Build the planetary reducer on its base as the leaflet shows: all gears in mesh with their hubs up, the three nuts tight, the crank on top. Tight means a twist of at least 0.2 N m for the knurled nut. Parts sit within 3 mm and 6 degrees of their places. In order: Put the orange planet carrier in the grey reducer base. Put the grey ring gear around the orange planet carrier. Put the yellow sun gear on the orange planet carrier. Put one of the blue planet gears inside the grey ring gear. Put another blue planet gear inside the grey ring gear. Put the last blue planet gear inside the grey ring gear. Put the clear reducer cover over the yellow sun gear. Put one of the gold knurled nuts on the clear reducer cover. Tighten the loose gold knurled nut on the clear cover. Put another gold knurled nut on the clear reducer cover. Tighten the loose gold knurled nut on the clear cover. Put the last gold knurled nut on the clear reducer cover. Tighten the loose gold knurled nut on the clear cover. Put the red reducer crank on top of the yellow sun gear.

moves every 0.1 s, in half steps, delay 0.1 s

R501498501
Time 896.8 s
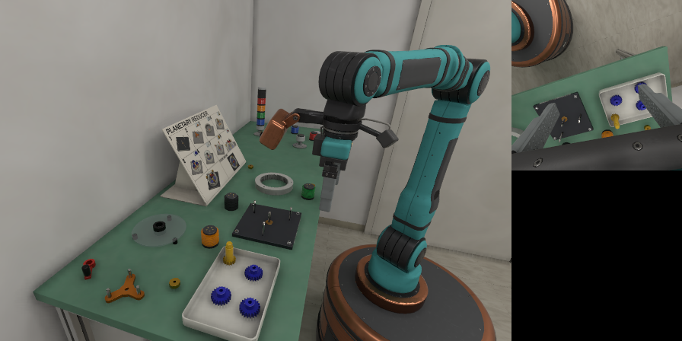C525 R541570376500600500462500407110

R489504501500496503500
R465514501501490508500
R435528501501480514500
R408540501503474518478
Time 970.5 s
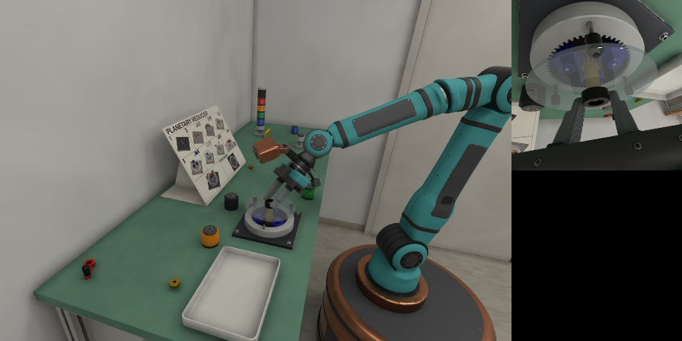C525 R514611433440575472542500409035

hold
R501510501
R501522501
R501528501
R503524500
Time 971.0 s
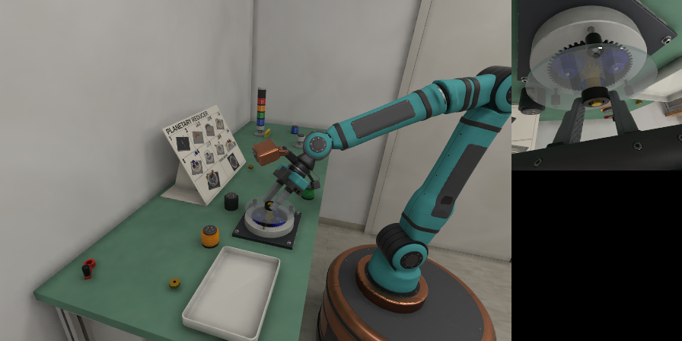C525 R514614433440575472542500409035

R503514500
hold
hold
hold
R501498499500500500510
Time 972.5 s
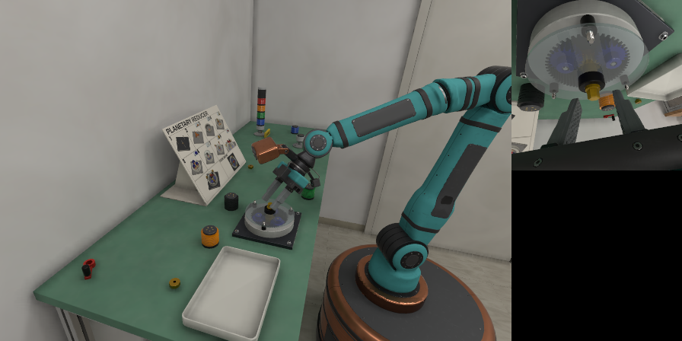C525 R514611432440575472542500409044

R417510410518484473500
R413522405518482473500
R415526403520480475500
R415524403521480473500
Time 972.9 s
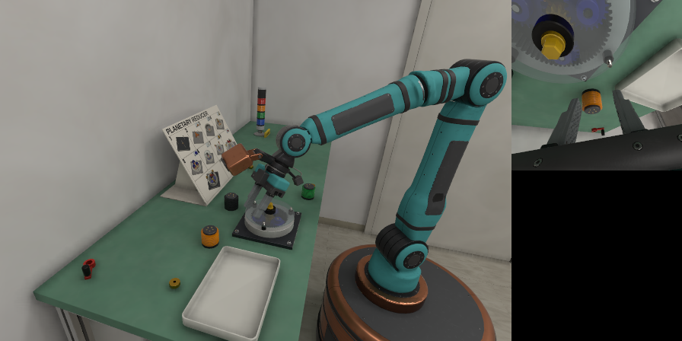C525 R499611417456586476551503414044

R415524406520482472500
R414524408518482473500
R414524408518482473500
R415522406518480473500
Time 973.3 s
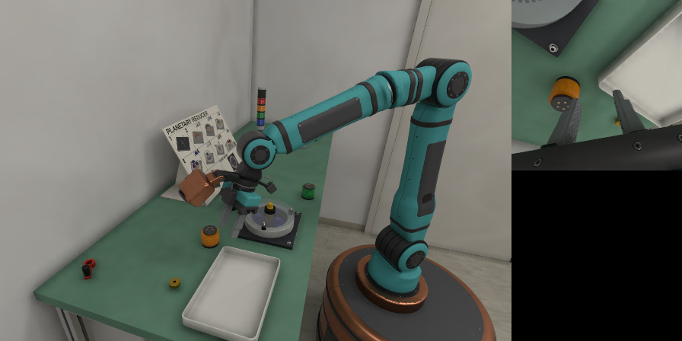C525 R486615402471594483560504420044

R415522409518482473500
R420520413518482473500
R426520421516484476500
R439522433512488484500
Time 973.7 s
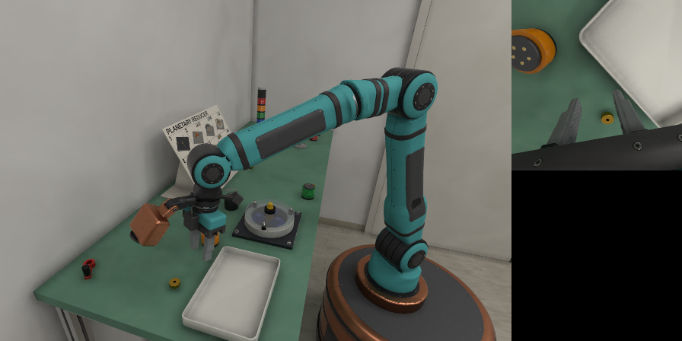C525 R470619385489599493569502428044

R451522446506492490500
R467520462504496496500
R477514477
R489508488
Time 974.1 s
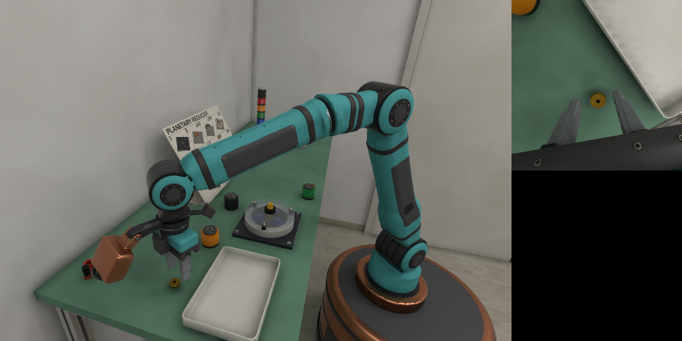C525 R458624372500600500575500434044

hold
hold
hold
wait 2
R501496501
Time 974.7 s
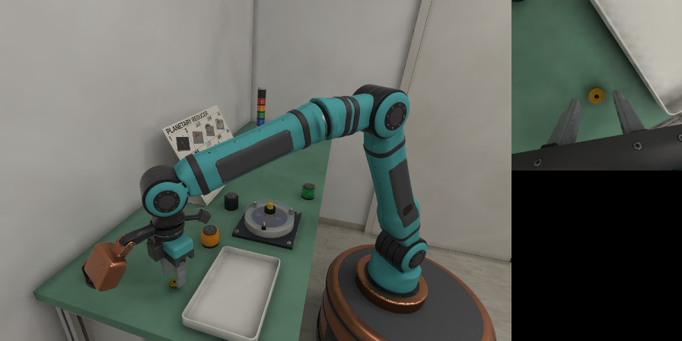C525 R457626371500600500575500434044

hold
R503496503
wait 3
R501512501
R501526499
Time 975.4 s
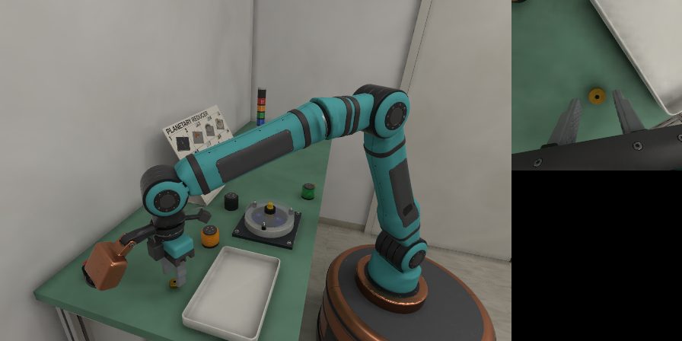C525 R457625371500600500575500434044

R501532499
R503524500
R501512501
hold
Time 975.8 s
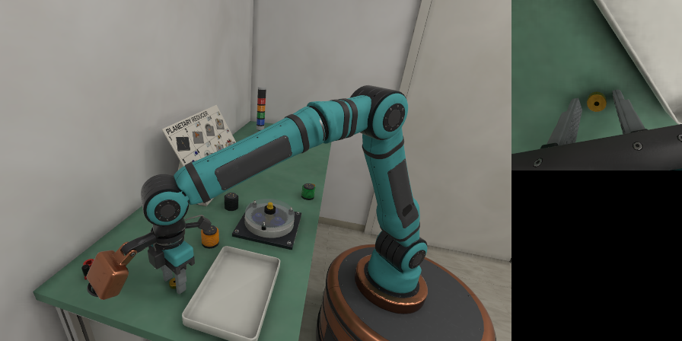C525 R457631371500600500575500434044

hold
R503496500500500500487
hold
hold
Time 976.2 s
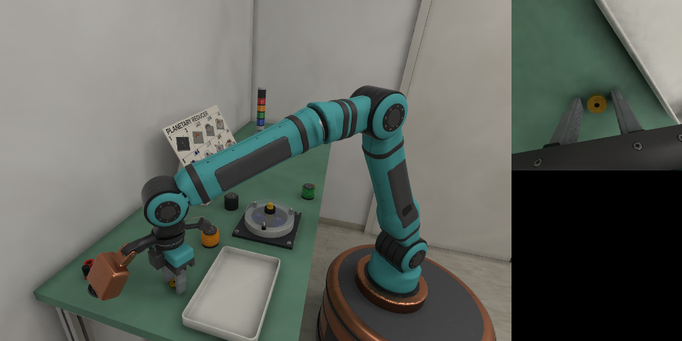C525 R457631371500600500575500434041

hold
R501498501500500500469
hold
hold
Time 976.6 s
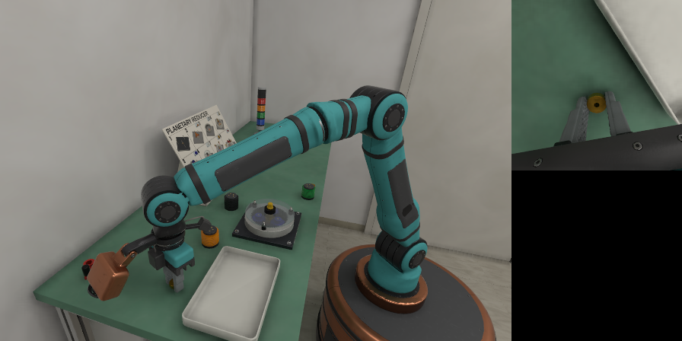C525 R457631371500600500575500434024

hold
R501494501
R501478501
R501460501
R504452501
R503460500
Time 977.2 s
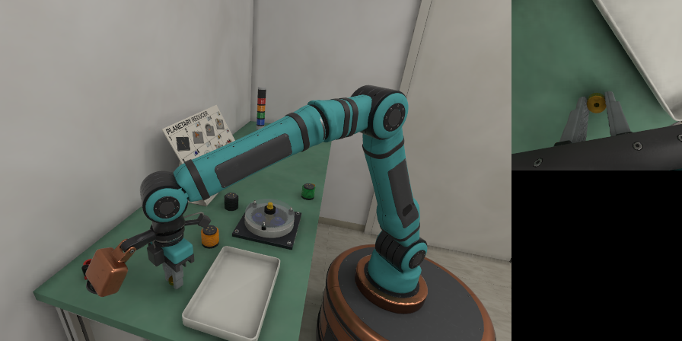C525 R457628371500600500575500434024

R503476500
R501488501
hold
hold
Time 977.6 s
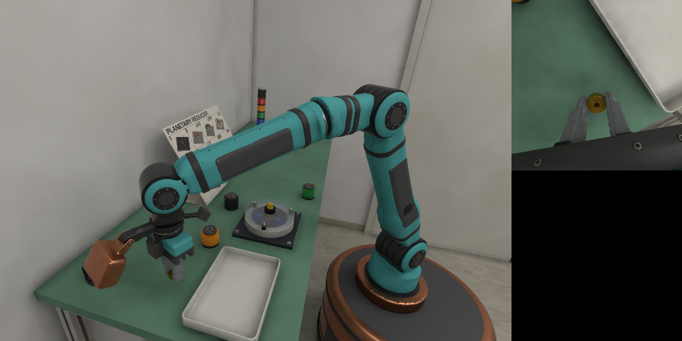C525 R457624371500600500575500434024

hold
R506474505500502500500
R511452515500506500500
R531450546500514500500
R550464579500524500500
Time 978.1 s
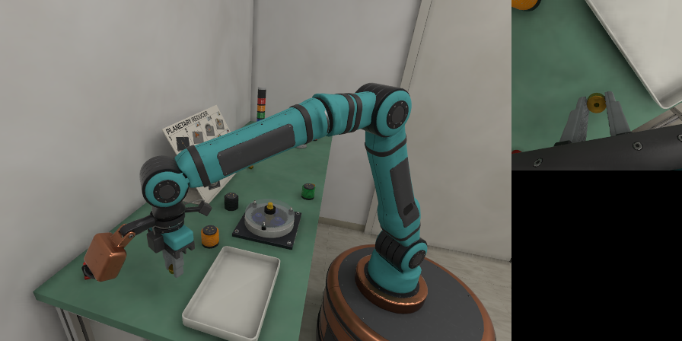C525 R458619372500600500573500432024

R566478604500532500500
R572484612500534500500
R574486613500536500500
R574486613500536500500
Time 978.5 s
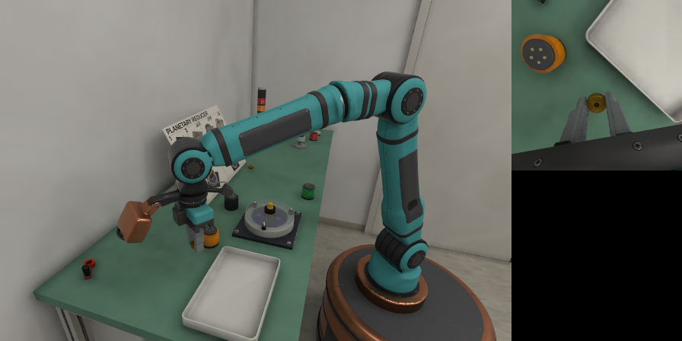C525 R469616390500600500559500419024

R574486613500536500500
R574486613503534500500
R574486613503534500500
R574486613503534500500
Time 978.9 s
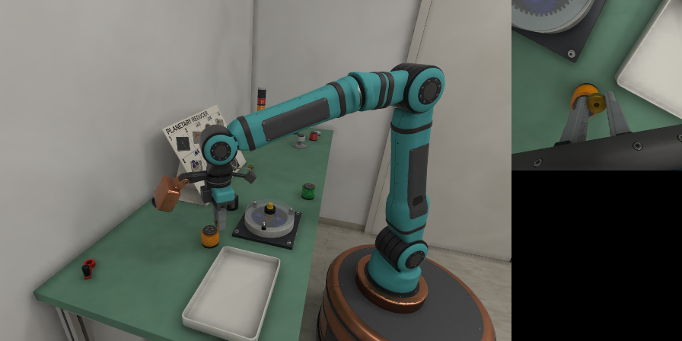C525 R481614410500600499540499408024

R574486613500536500500
R572486612500536500500
R567486605501534499500
R563488595503528500500
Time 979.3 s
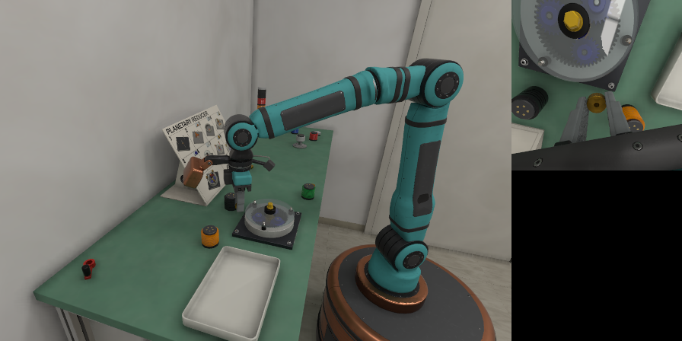C525 R492612427500600499522499402024

R552498580503520500500
R544506565503514500500
R530510548
R520510531
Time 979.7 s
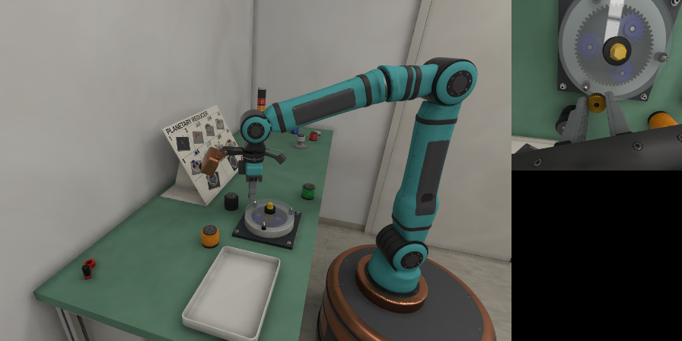C525 R502612444500600500506500400024

R511506515500500500500
hold
hold
R501498501
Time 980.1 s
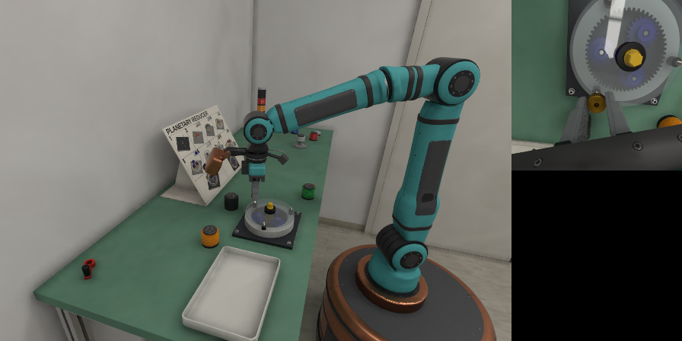C525 R504614446500600500506500400024

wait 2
R501500501
R501504501
R500508500
R501508499
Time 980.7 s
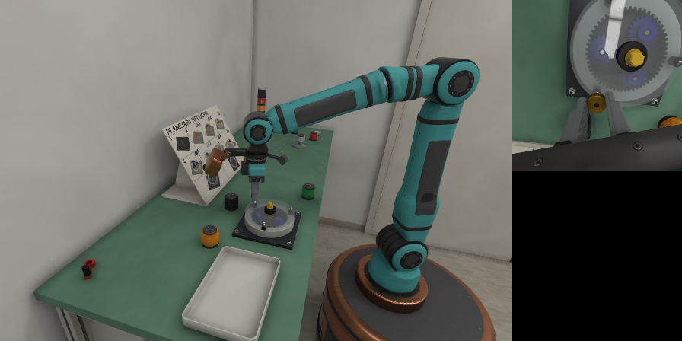C525 R504615447500600500506500400024

R503508500
R503506500
R501506501
R501504501
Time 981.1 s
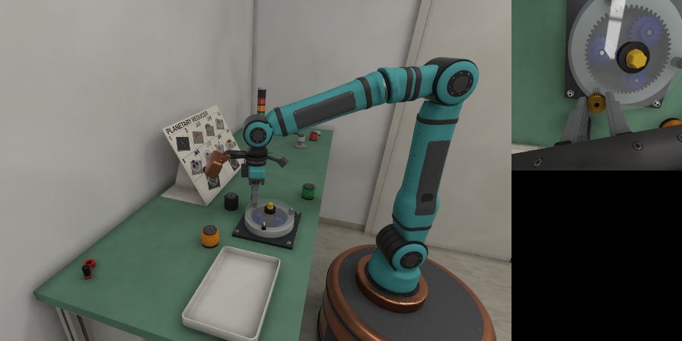C525 R504616446500600500506500400024

R501502501
hold
hold
R501500501500542500500
R501500501500582500500
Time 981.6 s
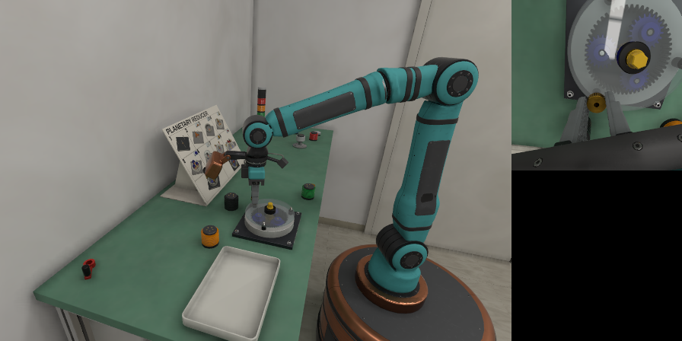C525 R504617446500600500505500400024

R501500501500610500500
R501500501500616500500
R501500501500620500500
R501500501500620500500
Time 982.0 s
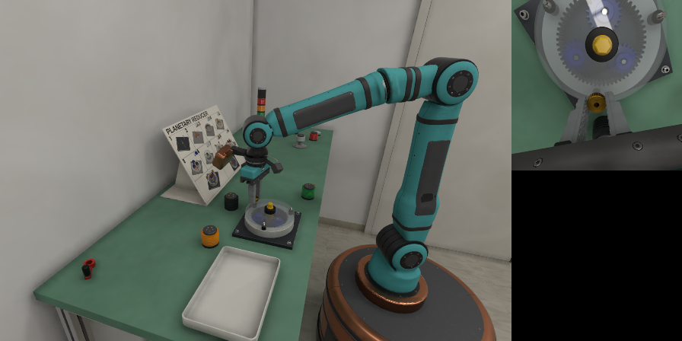C525 R504617446500600500444500417024

R500500500500620500500
R500500500500618500500
R500500500500620500500
R500500500500620500500
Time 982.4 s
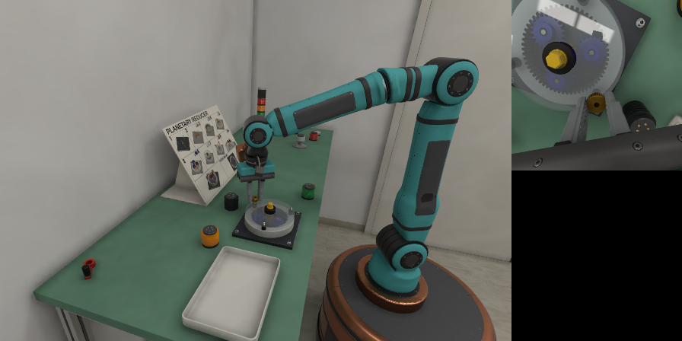C525 R504617446500600499403500476024

R500500500501620499500
R500500500501618499500
R500500500500618500500
R500500500500620500500
